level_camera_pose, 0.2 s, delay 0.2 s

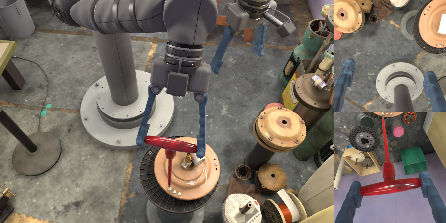R 7 472 238, -12 83 -54, 98 0 -21, 103. L 183 509 504, 0 100 0, -90 0 -44, 124. Camera 1316, 0 83 55, 100 0 0
R502618309488583446598500479103 L546627376500600500410500456124

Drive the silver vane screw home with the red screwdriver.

R502620309488583446598500479093
